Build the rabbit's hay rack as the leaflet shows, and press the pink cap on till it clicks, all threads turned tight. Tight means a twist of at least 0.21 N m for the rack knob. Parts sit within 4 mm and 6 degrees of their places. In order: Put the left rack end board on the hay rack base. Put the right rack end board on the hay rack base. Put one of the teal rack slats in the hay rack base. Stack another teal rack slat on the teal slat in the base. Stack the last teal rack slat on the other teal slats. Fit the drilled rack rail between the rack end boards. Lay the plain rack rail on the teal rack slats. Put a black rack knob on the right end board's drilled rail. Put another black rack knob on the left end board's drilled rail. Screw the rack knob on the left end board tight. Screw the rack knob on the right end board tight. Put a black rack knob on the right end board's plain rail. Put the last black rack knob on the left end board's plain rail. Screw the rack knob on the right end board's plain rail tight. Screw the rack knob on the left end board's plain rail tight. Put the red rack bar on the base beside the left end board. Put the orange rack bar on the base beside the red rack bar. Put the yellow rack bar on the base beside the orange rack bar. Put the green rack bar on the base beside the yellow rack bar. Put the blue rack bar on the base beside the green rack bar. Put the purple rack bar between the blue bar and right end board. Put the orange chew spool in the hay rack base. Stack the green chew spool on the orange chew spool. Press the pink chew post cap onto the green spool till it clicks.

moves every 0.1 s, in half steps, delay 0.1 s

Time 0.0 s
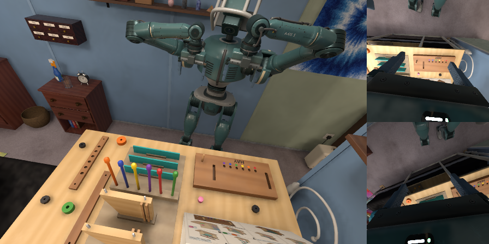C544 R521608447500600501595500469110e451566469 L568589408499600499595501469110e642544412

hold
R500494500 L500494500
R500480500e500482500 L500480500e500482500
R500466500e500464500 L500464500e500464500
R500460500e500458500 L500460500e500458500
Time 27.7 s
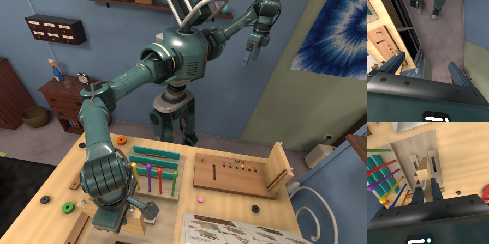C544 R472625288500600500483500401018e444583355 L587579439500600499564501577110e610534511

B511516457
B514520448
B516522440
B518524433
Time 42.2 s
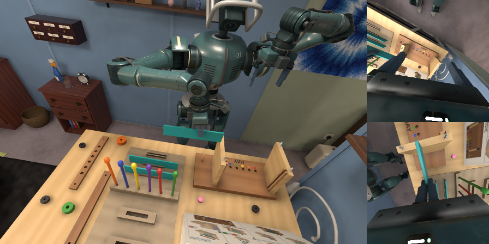C544 R531619358517599498490500401005e455577390 L587579390500600499599501512110e653534426

R591464465
R594474464
R595482463
R594492462
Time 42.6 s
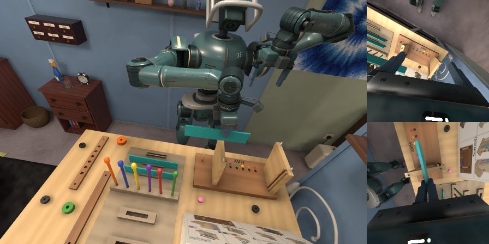C544 R551611351517599499490500401005e475572381 L587579390500600499599501512110e653534426

R596502461498502499500
R595514460
R589524461497502500500
R580532463
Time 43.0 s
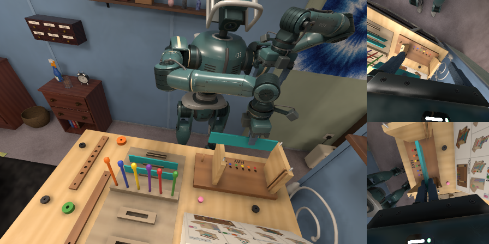C544 R573611342517599499489500401005e498571377 L587579390500600499599501512110e653534426

R572534467
R550528475
R527520485500502500500
R509510492
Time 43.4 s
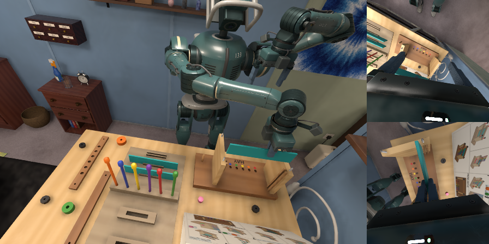C544 R587617336516599498488500401005e518573379 L587579390499600499599501512110e653534426

hold
hold
hold
R500500500
hold
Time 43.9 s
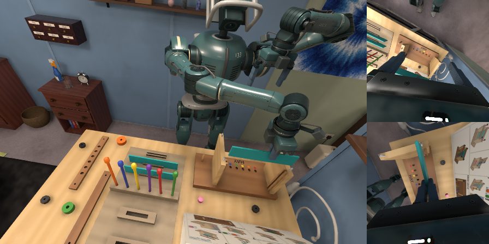C544 R589618335517599498487500401005e520574380 L587579390499600499599501512110e653534426

hold
R501510498498500496500
R502520497499498492500
R500526497501498493500
R500528497501500493500
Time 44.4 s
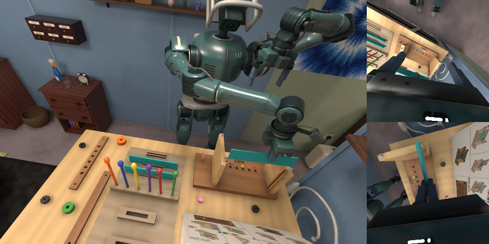C544 R590621335519598497488500401005e518576379 L587579390499600499599501512110e653534426

R501526498
R498520499
R496516499499500502500
R494516501500500503500
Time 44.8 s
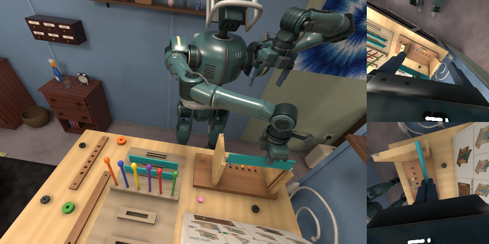C544 R590626334522597498488500401005e516579378 L587579390499600499599501512110e653534426

R497516500501498506500
R500516500499498507500
R503516500
R503514500500500503500
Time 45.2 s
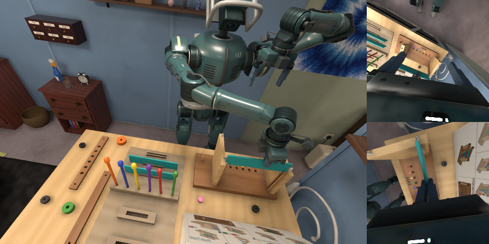C544 R589630334518598498488500401005e517580378 L587579390499600499599501512110e653534426

R501508498
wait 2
R500500500
R500502500
R500510500
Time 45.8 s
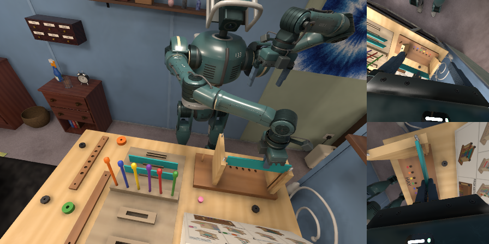C544 R589632334518598498488500401005e518581378 L587579390499600499599501512110e653534426

R500522500
R500538500
R500554500
R500560500
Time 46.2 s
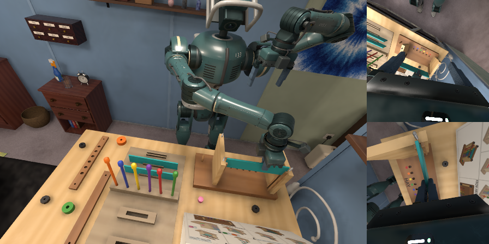C544 R590637334518598498488500401005e518584378 L587579390499600499599501512110e653534426

R500562500
R500562500
R500562500
R500560500
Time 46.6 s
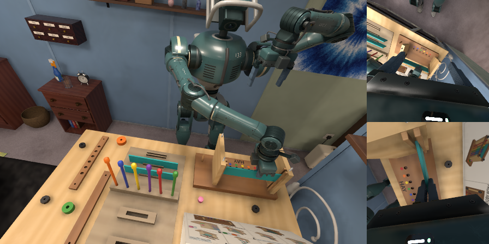C544 R590650334518598498488500401005e519591379 L587579390499600499599501512110e653534426

R500558500
R501548498
R500536500
R500524500498498499500
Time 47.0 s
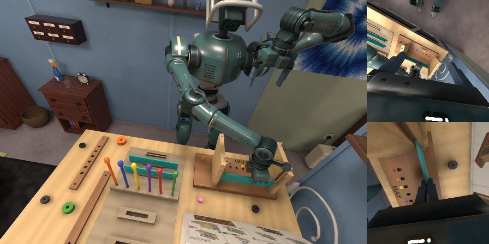C544 R590663334518598498488500401005e520597380 L587579390499600499599501512110e653534426

R500518500
hold
hold
hold
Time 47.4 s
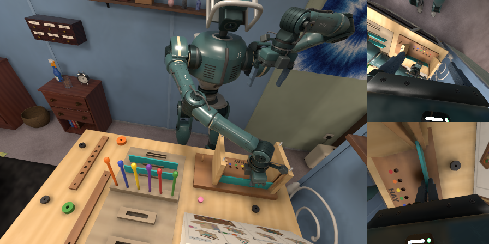C544 R590667335518598498489500401005e521599380 L587579390499600499599501512110e653534426

R498502499501500498513
hold
hold
hold
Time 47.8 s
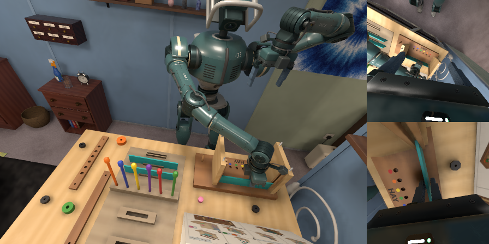C544 R589667334518598498488500401018e521600380 L587579390499600499599501512110e653534426

R502492501
R502482501
R500466500
R500452500
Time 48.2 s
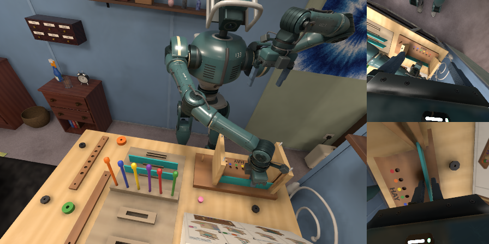C544 R590664335518598498488500401018e520599380 L587579390499600499599501512110e653534426

R493440505
R483430512500502500500
R468424521502502501500
R454424530502502501500
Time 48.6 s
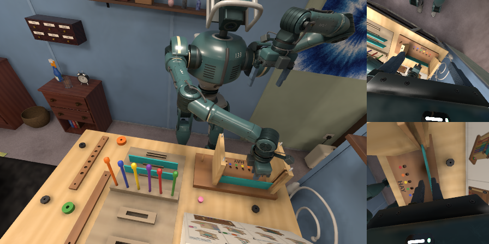C544 R587650336518598498488500401018e515592378 L587579390499600499599501512110e653534426

R444428535502502501500
R435432538502502501500
R425440538
R418452537502502501500e409468510
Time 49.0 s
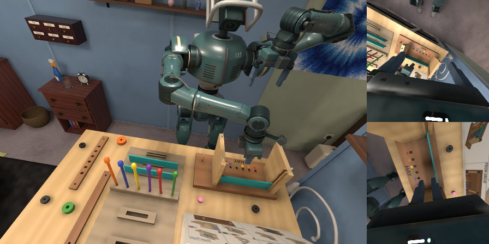C544 R574635344518598498486500401018e498583376 L587579390499600499599501512110e653534426

R412462535
R408476532
R404488529
R402502525502500501500
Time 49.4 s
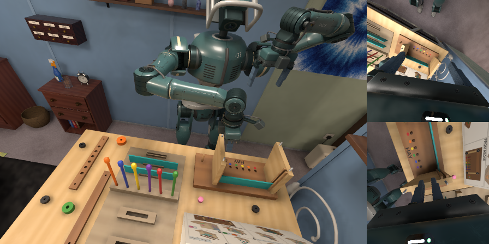C544 R554627351517598497485500401018e477578379 L587579390499600499599501512110e653534426

R400512521
R400522518
R400530513
R406536510
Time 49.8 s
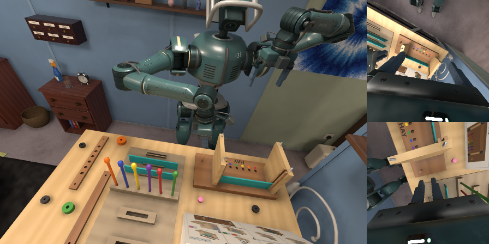C544 R532630356517599498485500401018e457580388 L587579390499600499599501512110e653534426

R408542507500498500500
R409546505
R409548505e446512556
R411548504e452508559
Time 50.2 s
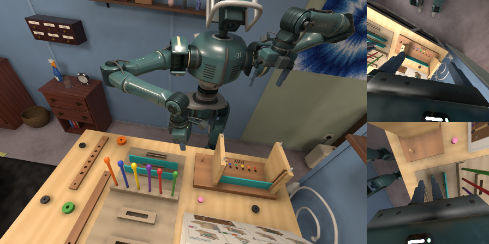C544 R511640357517598498486500401018e442585400 L587579390499600499599501512110e653534426

R416546503
R424546504499500502500
R439538503
R460522502
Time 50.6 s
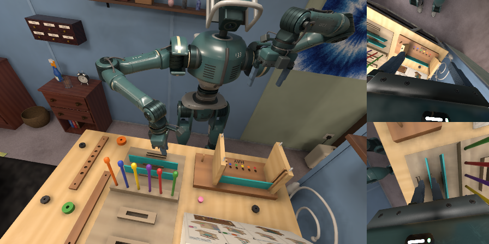C544 R493650358517598497486500401018e433588412 L587579390499600499599501512110e653534426

R480510500500500500500
R493504499
hold
R500500500
